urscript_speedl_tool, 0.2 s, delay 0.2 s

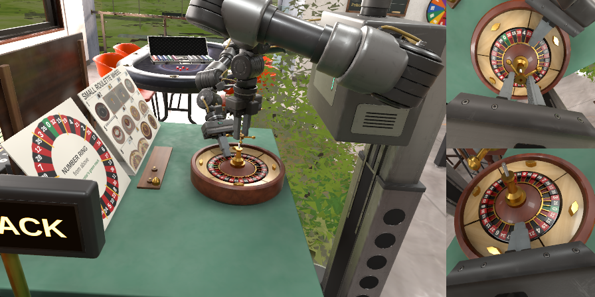R 45 498 956, 34 67 -66, -89 0 -46, 0. L 80 391 889, 0 100 0, 73 0 68, 26. Base. Camera 557, 3 45 89, 100 -6 0

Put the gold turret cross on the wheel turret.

speedl(in_tool([0.000, 0.000, 0.000, 0.00, 0.00, 0.00]), a=5) # right
rq_move(255) # right
speedl(in_tool([-0.003, -0.001, 0.027, 0.00, 0.00, 0.00]), a=5) # left
rq_move(255) # left
set_base([0.000, 0.000, 0.00])
